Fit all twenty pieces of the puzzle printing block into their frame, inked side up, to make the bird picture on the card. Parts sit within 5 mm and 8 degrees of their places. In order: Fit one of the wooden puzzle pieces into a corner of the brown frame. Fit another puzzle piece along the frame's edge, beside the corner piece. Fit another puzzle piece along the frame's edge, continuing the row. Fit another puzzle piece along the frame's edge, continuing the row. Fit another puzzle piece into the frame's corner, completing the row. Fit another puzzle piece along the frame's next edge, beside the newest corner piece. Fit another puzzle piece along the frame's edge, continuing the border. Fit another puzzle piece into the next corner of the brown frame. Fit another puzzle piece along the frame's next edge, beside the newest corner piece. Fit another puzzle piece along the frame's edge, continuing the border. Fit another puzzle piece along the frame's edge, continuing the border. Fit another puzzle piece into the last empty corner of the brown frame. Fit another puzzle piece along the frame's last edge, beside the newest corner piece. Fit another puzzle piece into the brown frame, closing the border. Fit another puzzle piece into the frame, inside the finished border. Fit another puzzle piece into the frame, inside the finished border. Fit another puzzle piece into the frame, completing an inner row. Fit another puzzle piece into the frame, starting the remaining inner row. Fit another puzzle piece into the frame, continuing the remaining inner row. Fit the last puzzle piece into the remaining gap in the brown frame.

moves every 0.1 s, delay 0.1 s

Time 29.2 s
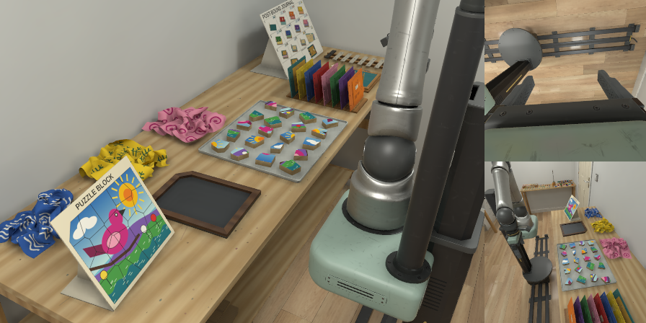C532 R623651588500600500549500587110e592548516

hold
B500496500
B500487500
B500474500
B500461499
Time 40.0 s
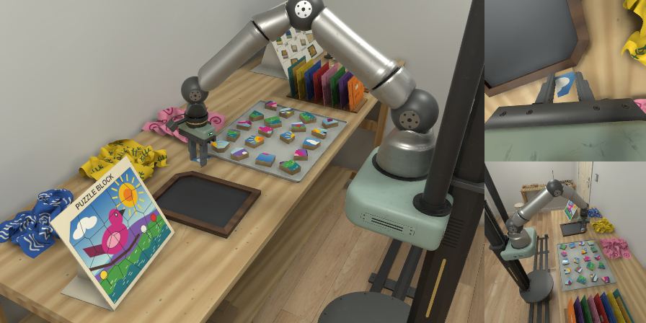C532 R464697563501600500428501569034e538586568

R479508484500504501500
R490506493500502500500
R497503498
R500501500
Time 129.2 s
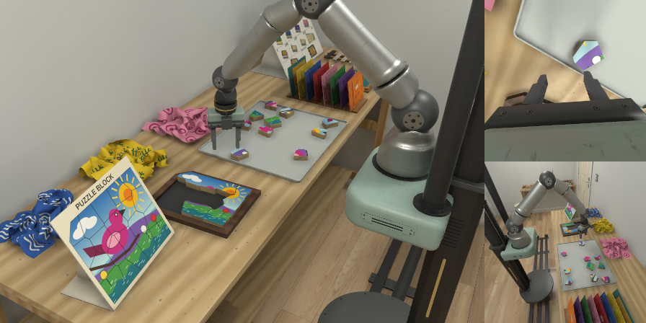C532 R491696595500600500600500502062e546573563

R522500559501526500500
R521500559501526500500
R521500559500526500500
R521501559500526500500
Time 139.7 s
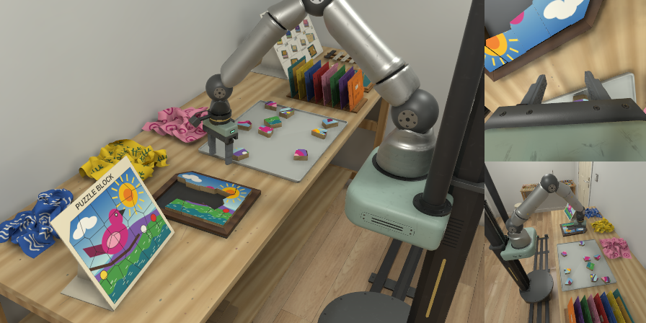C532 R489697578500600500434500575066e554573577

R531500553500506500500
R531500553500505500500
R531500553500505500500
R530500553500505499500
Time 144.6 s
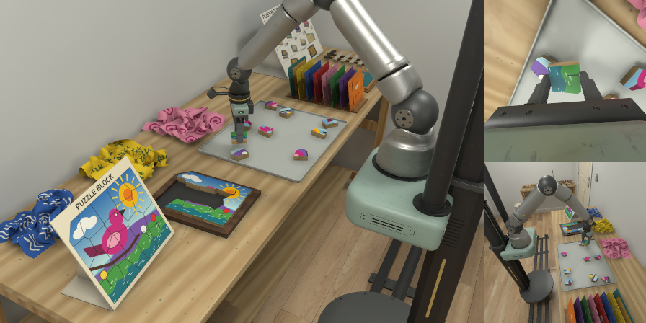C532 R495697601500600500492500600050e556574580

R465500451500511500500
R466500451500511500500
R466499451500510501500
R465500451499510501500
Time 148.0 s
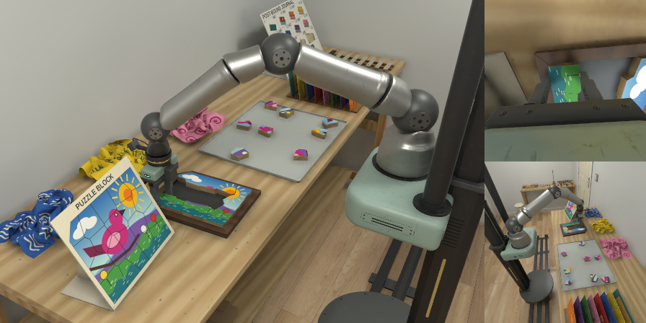C532 R447706530500600500543500590050e524600538

hold
hold
hold
R500497500
R500492500
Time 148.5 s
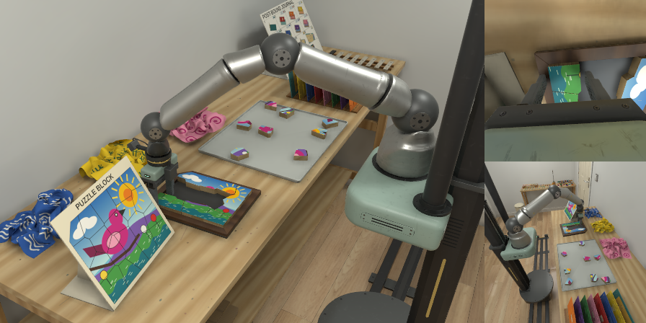C532 R446705530500600500543500590065e524600538

R501484502
R504480506
R513483518500501500500
R522489531500502500500
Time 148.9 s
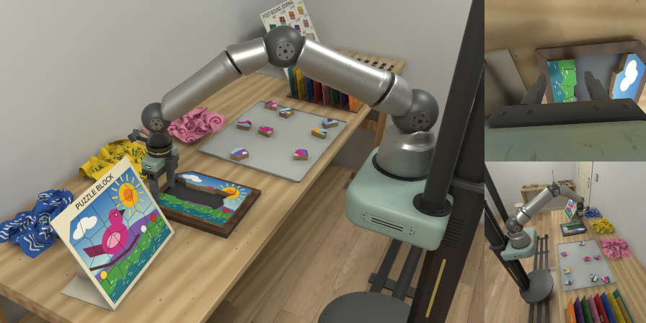C532 R449698533500600500544500590065e527594540

R529495543500503500500
R534498550500503500500
R537500554500503500500
R537500554500502500500
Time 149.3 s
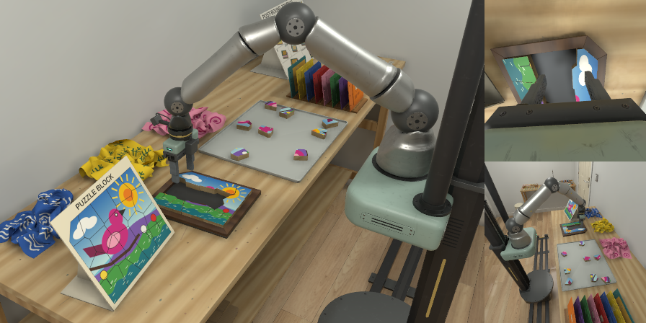C532 R463697555500600500548500588065e535582551

R536500553500502499500
R536500553500503499500
R537500553500503500500
R537500553500503500500
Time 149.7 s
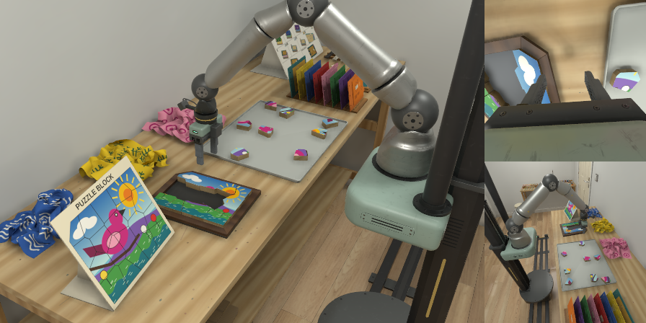C532 R479697578500600500551500586065e544576563

R536500553500503500500
R536500554500503500500
R537499553500503499500
R537500553500503499500
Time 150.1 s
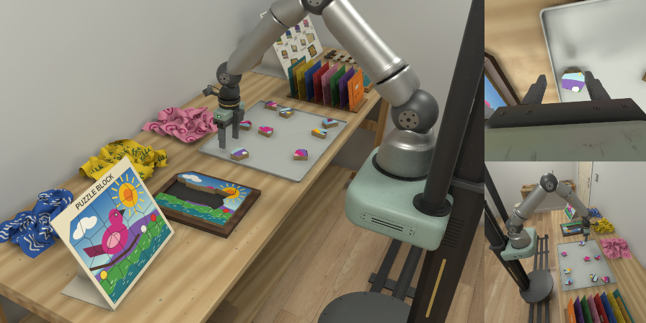C532 R495696602500600500555500584065e553573575

R537501553500503500500
R537500553
R536500553501502500500
R536500553500503500500
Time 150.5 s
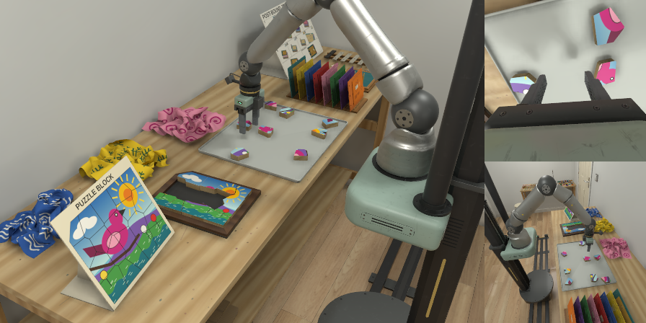C532 R512697626500600500558500581065e562574587

R536500553500503500500
R537500554500503500500e522509527
R536500553500503499500e522512527
R536500553501503499500
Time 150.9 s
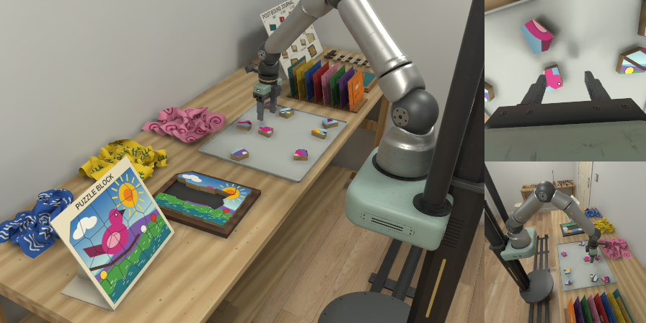C532 R528697650500600499562500579065e572578599

R535501551501503500500
R533502547
R525505535500502500500
R515506522
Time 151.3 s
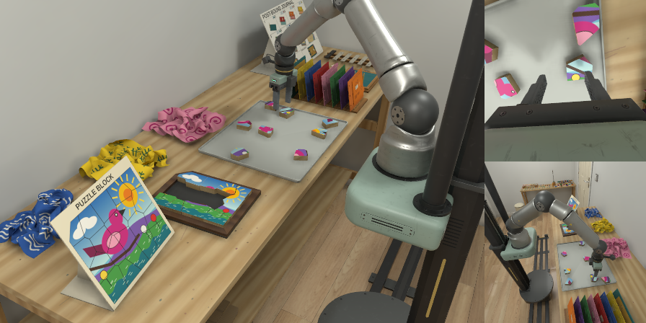C532 R541698670500600500565500576065e579585608

R506505511
R502503503
hold
hold
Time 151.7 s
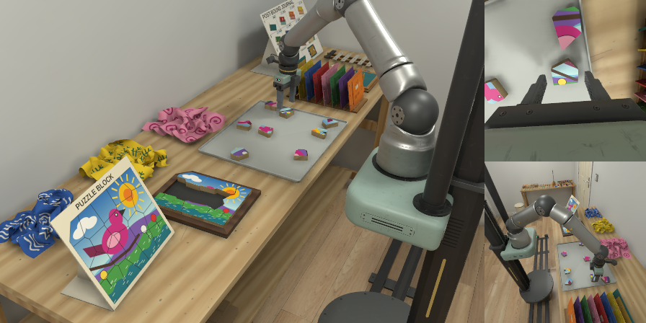C532 R543699673500600500565500576065e579587610

hold
R499505500
R499511500
R500514501
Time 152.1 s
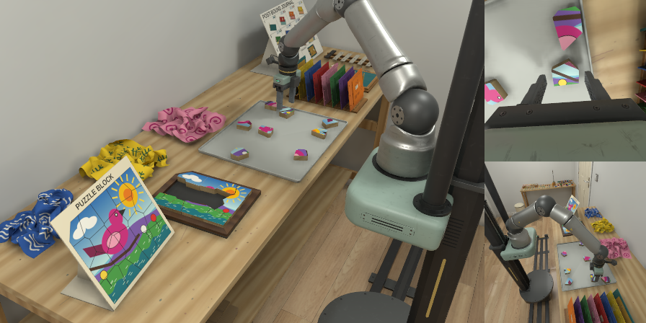C532 R543701673500600500565500576065e579588611

R500513501
R500510500
R500507500
hold
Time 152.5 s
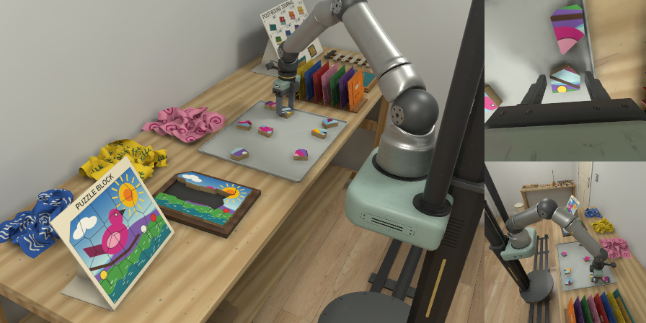C532 R543706673500600500565500576065e578591612

R500501500
hold
hold
R500500500500500500482
hold
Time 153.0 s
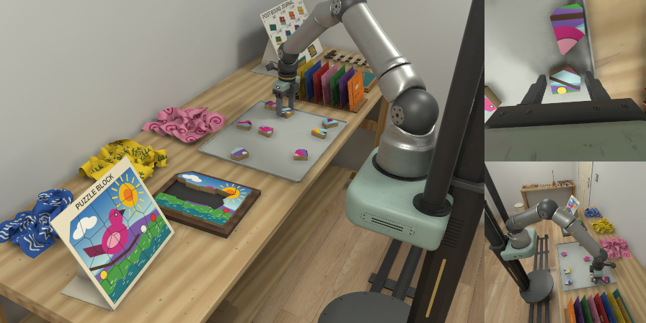C532 R543706673500600500565500576057e578591612

hold
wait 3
R500496500
R500491499
R499483498500501500500
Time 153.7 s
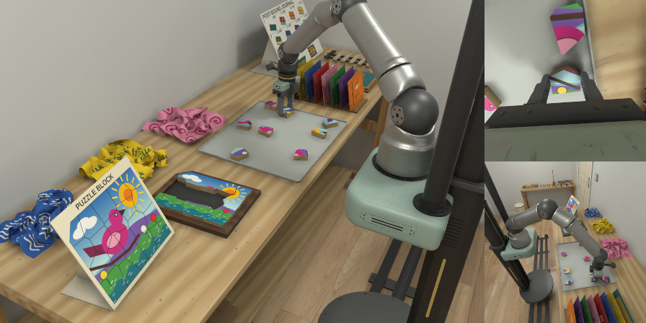C532 R543705673500600500565500576051e578590612

R496479494500502500500
R487481482500505500500
R478488469500509500500
R469494457500512500500
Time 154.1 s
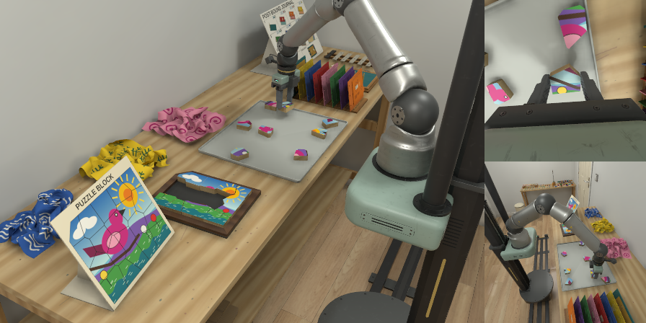C532 R539697667500600500569500572051e576582605

R465498450500514500500
R463500447499515500500
R463500447499516500500
R463500447500515500500
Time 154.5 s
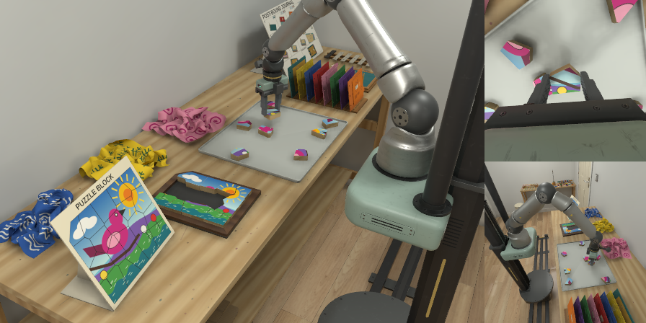C532 R524696645500600500583500555051e565576592

R463500446500515500500
R462500446500515500500
R463500447500515500500
R463500447499516500500
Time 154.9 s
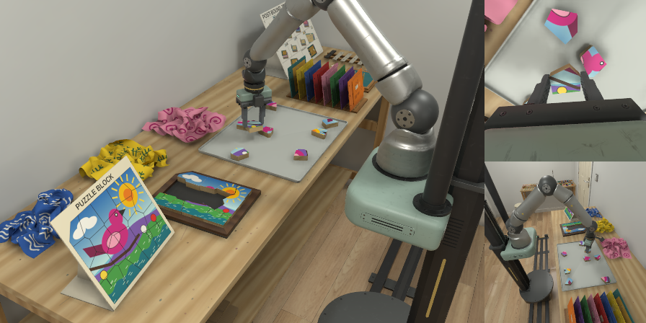C532 R507696621500600500594500534051e554573577

R463500447499516500500
R462500447500515500500
R462500447500515500500
R463500447500515500500
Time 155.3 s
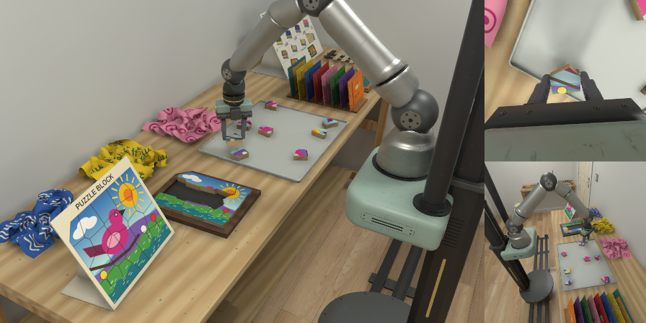C532 R491696597500600500599500511051e545574562

R463500447500515500500
R463500447500515501500
R463500447500516501500
R463500447500516500500e484514468
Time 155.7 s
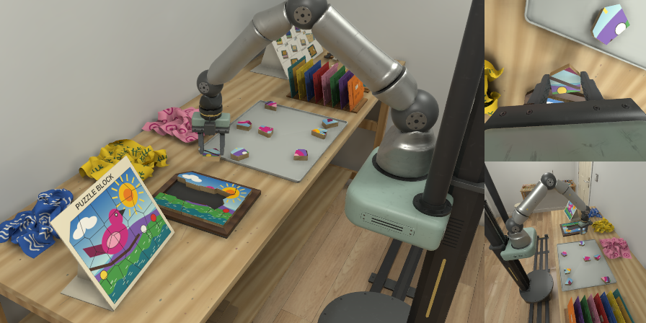C532 R475696573500600500599500487051e537579546

R463501446500515500500e484517470
R464501449500514500500
R467502453500514500500
R475506465500510501500
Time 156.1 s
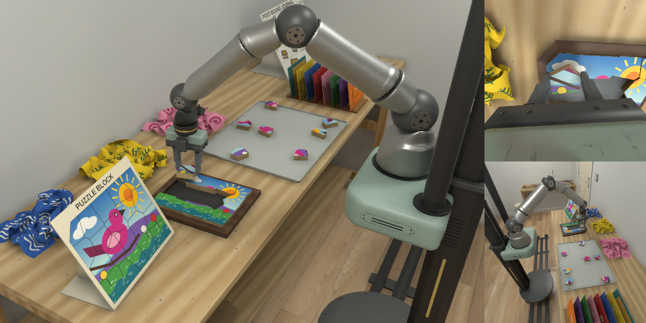C532 R459697550500600500594500465051e530587533

R484508478500506501500
R493505491
R498503498500501500500
R500501500
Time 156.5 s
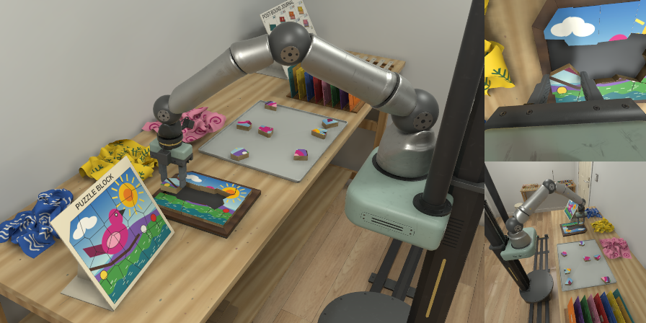C532 R453699542500600500590500457051e528592529

hold
hold
hold
R500501500
R501503499
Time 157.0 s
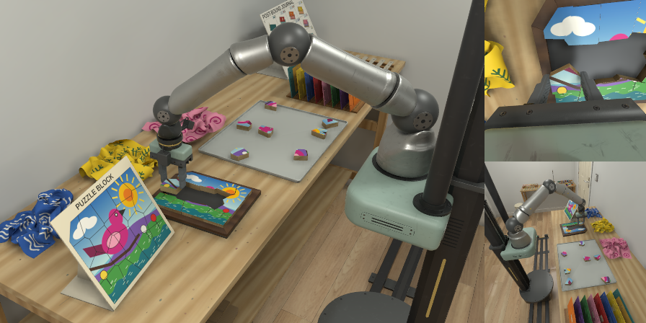C532 R453700542500600500590500457051e528592529

R501505499
R500506500
R500506500
R500506500
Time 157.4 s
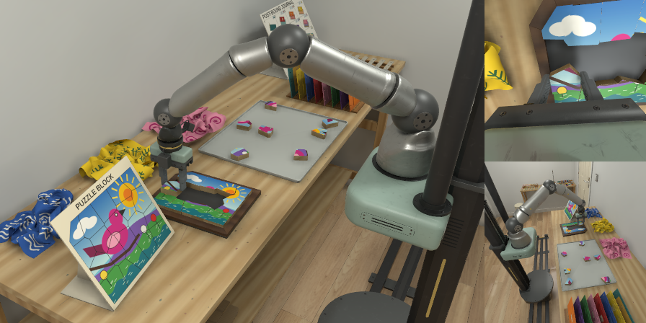C532 R453702541500600500590500457051e527593529

R500506500
R499505500
R499505500
R499505499
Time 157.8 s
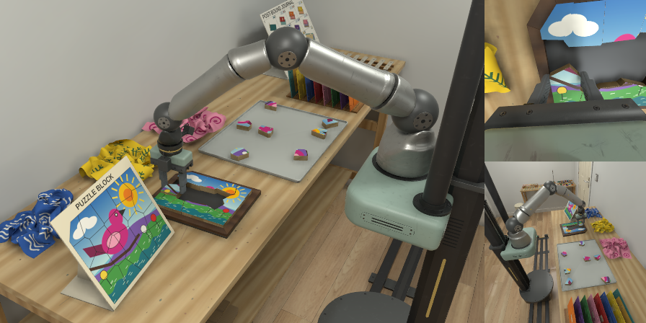C532 R453705541500600500590500457051e526595529

R499504499
hold
hold
R500501499499500500510
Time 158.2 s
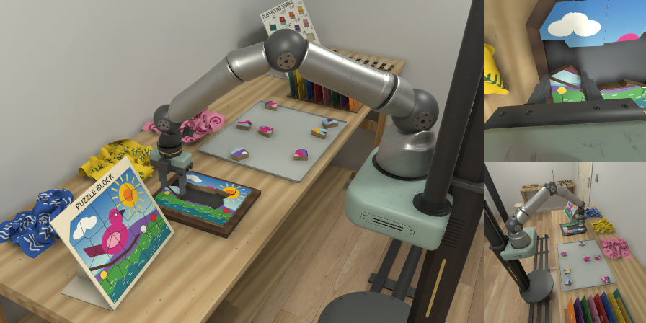C532 R453706541500600500590500457051e526595529

R500501499499500500508
hold
hold
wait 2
R500496501
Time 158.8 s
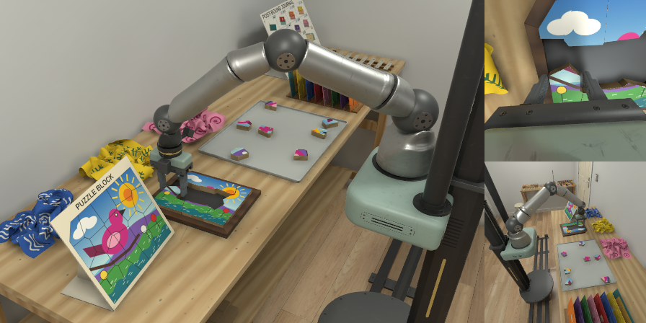C532 R453706541500600500590500457059e526596530

R500491501
R502485502500501500500
R505480504
R516482513500502500500
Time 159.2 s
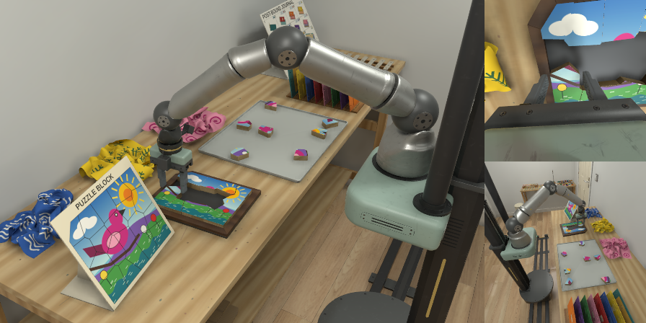C532 R453701542500600500590500456059e528591530

R528489524500505500500
R539495533500507500500
R546499538500507500500
R549500541500507499500
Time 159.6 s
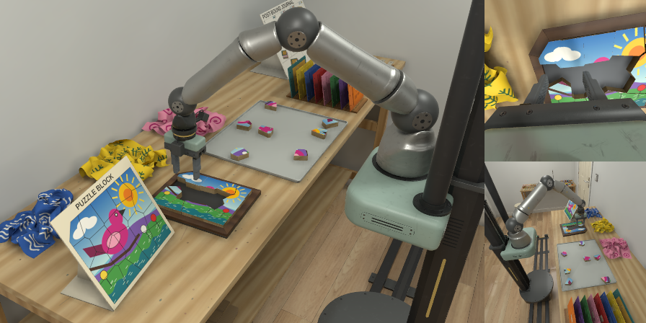C532 R467697553499600500586500450059e536579536

R549500541500507499500
R548500540500508500500
R549500541500508500500
R549500541500507499500
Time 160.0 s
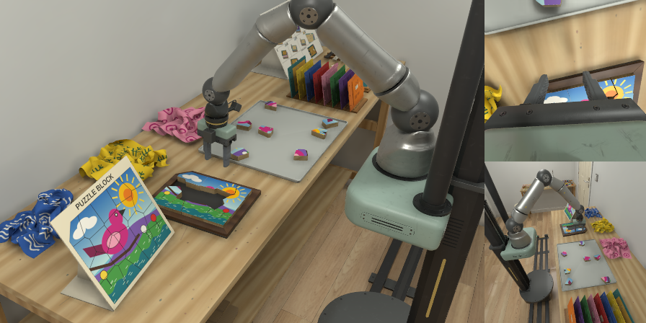C532 R488697572499600500580500440059e544570545

R548500540500507499500
R548500541500508500500
R549500541501508500500
R549500541500507499500
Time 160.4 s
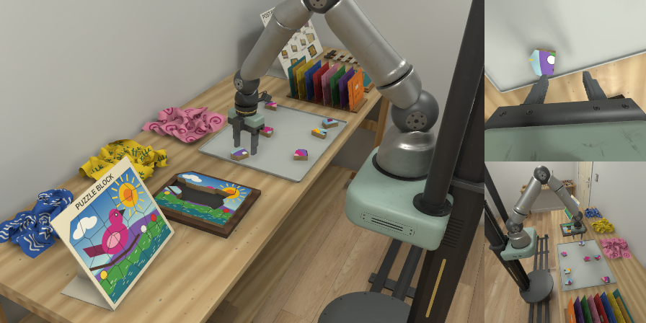C532 R510697590499600500572500431059e552565556

R548499540500507499500
R549500541500508500500
R549500541500508500500
R548500541500507500500
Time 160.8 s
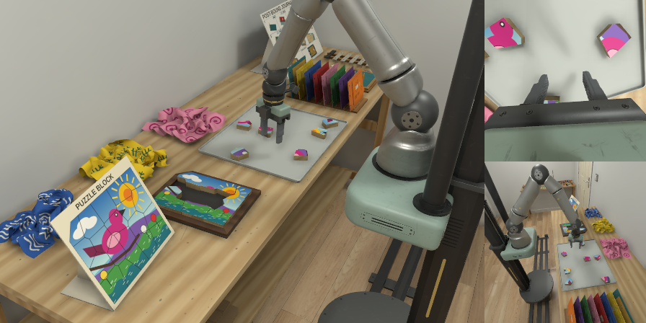C532 R532697609500600500564500423059e560563568

R548500540500507500500
R549500540500508499500
R549500541500508499500
R548500541501507500500e523504528
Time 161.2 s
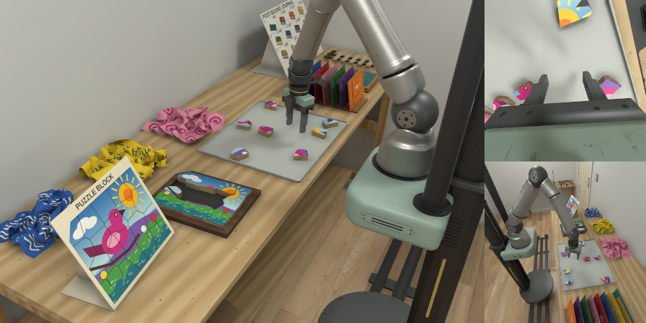C532 R553697627500600499554499416059e569564580

R548500541501507500500e524505527
R547501539500507500500
R543502536500507500500
R532504527500505500500
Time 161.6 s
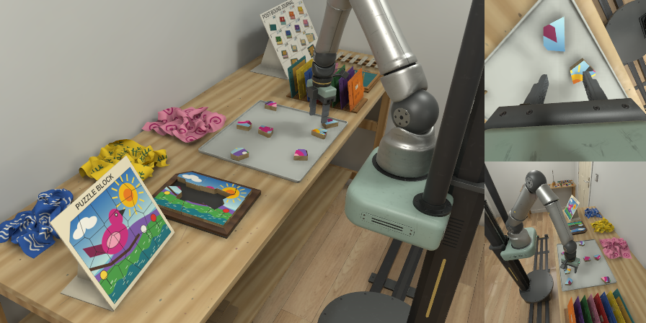C532 R574697645500600500545500411059e579567591

R520506516500503500500
R509505508
R503503502
hold
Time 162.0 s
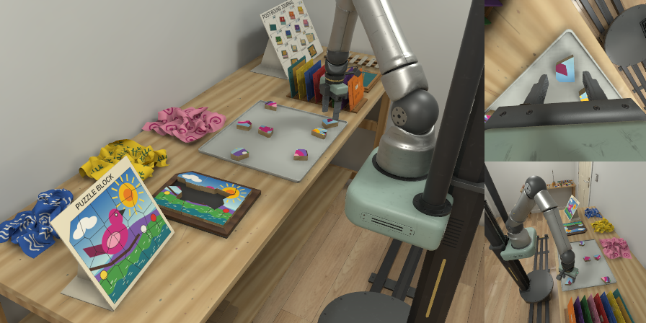C532 R582699651499600500541500409059e581569596

R499500500
hold
hold
R500505500500500499492
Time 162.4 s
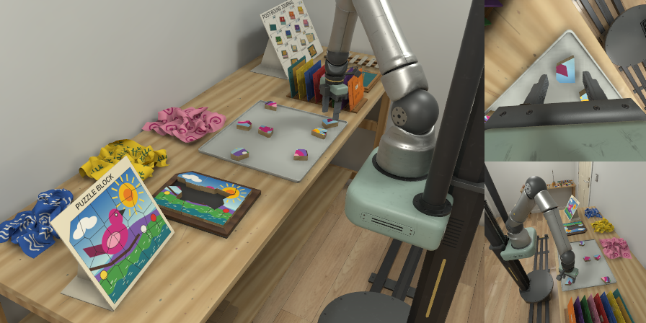C532 R581699651500600500541500409059e581569595

R500511500
R500514500500501500500
R501513499
R500510500
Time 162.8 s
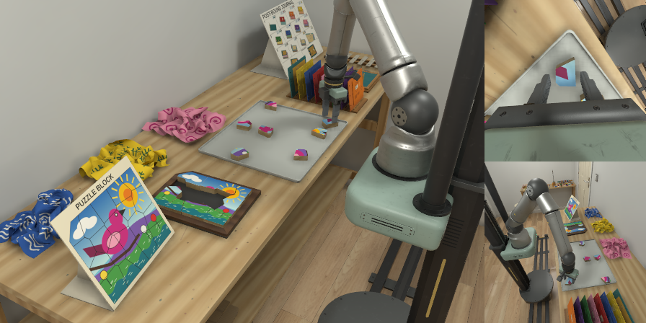C532 R582704651500600500540500409051e580572598

R500507500
hold
hold
hold
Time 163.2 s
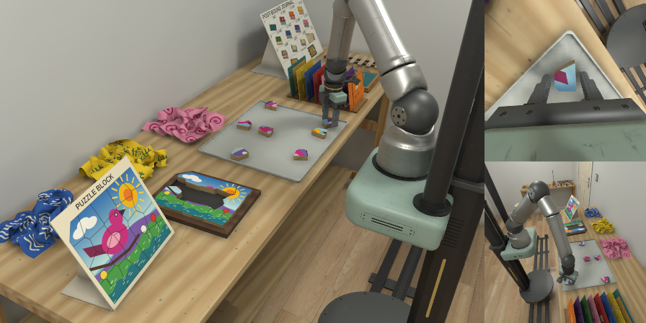C532 R582706651500600500540500409051e580574599

R500500500500500500482
hold
hold
hold
